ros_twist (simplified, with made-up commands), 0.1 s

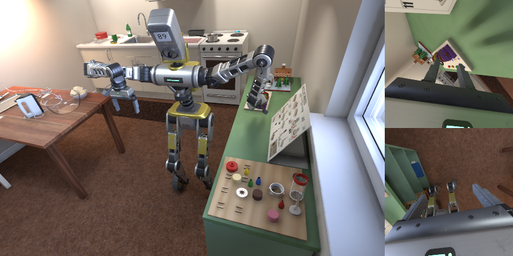R 373 -155 306, 0 0 -100, 0 -100 0, 110. L -137 470 101, -78 13 -61, 26 -82 -51, 42. Base. Camera 1116 524 831, -74 -33 -59, -33 94 -10

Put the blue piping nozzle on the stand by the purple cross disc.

right_twist: {linear: {x: 0.000, y: 0.000, z: 0.000}, angular: {x: 0.00, y: 0.00, z: 0.00}}
right_gripper: {position: 0.110}
left_twist: {linear: {x: 0.084, y: -0.011, z: -0.004}, angular: {x: 0.57, y: -0.15, z: 0.37}}
left_gripper: {position: 0.041}
cmd_vel: {linear: {x: 0.000, y: 0.000}, angular: {z: 0.00}}
